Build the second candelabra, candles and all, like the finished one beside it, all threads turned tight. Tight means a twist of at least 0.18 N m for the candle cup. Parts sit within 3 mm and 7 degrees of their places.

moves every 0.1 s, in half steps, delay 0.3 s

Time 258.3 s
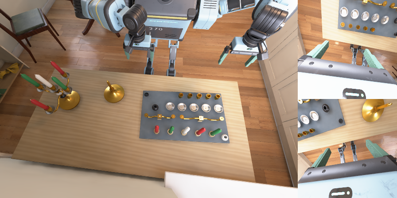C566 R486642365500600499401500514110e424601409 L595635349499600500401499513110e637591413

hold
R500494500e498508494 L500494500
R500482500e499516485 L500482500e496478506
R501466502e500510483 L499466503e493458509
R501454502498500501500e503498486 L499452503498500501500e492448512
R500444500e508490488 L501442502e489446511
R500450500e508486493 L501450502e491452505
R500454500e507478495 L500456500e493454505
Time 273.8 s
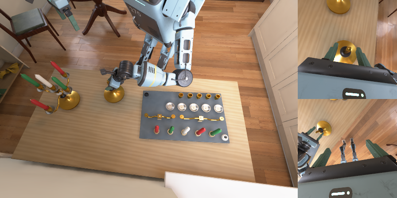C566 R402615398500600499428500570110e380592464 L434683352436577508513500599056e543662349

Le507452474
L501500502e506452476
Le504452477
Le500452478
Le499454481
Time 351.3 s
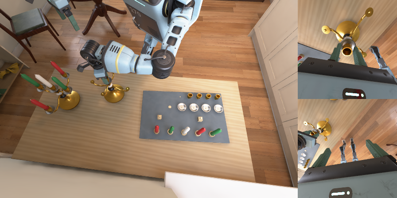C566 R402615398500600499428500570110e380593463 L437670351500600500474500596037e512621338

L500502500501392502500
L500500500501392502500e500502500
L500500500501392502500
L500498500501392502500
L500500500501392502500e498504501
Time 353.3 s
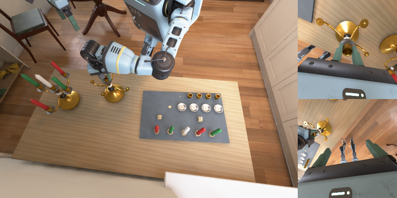C566 R402615397500600499428500570110e380593463 L437670351500600500400500492028e512623339

L500500500499602496500
L500500500499578496500
L500500500499552498500
L500500500499540498500
L500500500499536498500
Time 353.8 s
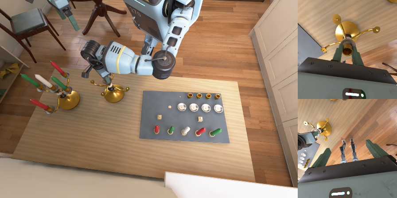C566 R402615397500600499428500570110e380593463 L437670351499600500446499584028e512622338

L501500502499536498500e500492500
L501500502499540498500
L501500502499566496500
L500500500497592497500
L500500500497606497500
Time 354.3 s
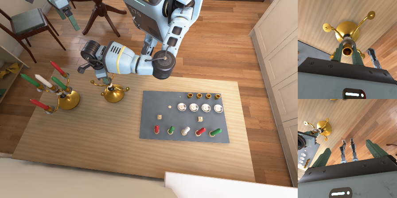C566 R402615397500600499428500570110e380592463 L437670351499600501481499598028e513621338

L501500502497608499500e497490499
L501500502497608499500
L501500502497608499500
L501500502497608499500
L501500502497610499500
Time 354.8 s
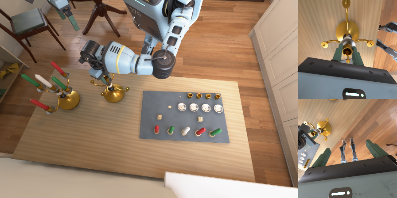C566 R402615397500600499428500570110e380593463 L437670351500600501556500583028e512620338

L501500502499610498500e498490501
L501500502499608498500
L501500502499608498500
L501500502499610498500
L501500502499610498500
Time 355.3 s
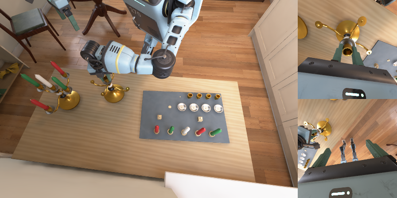C566 R402615397500600499428500570110e380593463 L437670351500600501600500496028e512619338

L501500502499608496500e500492500
L501500502499608496500
L501500502499600496500
L501500502499564498500
L501500502499524498500
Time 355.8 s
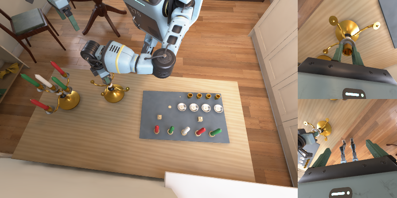C566 R402615397500600499428500570110e380593463 L437670351499600501550501413028e512618338

hold
hold
L501500502498454501510
L501500502498410501509e500496500
L501500502500392500500
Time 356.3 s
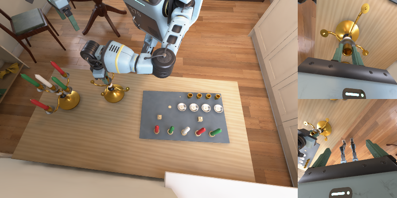C566 R402615397500600499428500570110e380593464 L437670351500600501503501400028e512618338

L501500502500390500500
L501500502500388500500
L500500500499390503500e502500499
L499500498499392503500
L499498498501390502500
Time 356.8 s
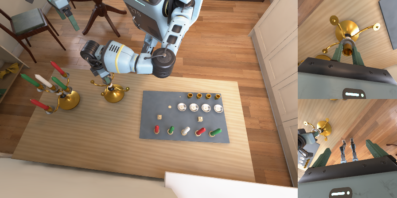C566 R402615398500600499428500570110e380593464 L437670351500600500568500427037e512618338

L500500500501390502500e500500500
L500500500500392500500
L500500500500392500500
L500500500501392502500
L500500500501392502500e502500499
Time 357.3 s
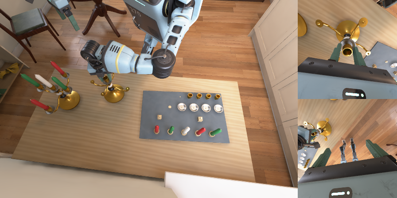C566 R402615398500600499428500570110e380592464 L437670351500600500595500531037e512619338

L500500500501392502500
L500500500501392502500
L500502500501392502500
L500500500500392500500e500500500
L500500500500390500500
